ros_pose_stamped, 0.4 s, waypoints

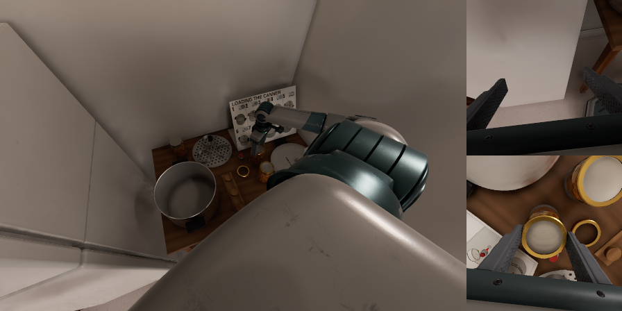R 403 -534 881, -1 0 -100, -17 99 0, 72. L 315 374 920, 61 -27 -74, -40 -92 0, 128. Base. Head -44 56. Camera 102 -51 1635, 40 -39 -83, -70 -71 0
right_pose: {position: {x: 0.4027, y: -0.5339, z: 0.8811}, orientation: {x: 0.086, y: -0.996, z: 0.000, w: 0.006}}
right_gripper: {position: 0.0717}
left_pose: {position: {x: 0.3146, y: 0.3735, z: 0.9203}, orientation: {x: 0.914, y: -0.193, z: 0.350, w: 0.072}}
left_gripper: {position: 0.1280}
base: {forward: 0.0000, left: 0.0000, turn_left: 0.000}
head: {pan: -0.775, tilt: 0.974}

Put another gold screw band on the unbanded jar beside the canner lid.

right_pose: {position: {x: 0.4019, y: -0.5347, z: 0.8768}, orientation: {x: -0.416, y: -0.910, z: -0.003, w: 0.006}}
right_gripper: {position: 0.0618}
left_pose: {position: {x: 0.3146, y: 0.3732, z: 0.9205}, orientation: {x: 0.914, y: -0.192, z: 0.350, w: 0.072}}
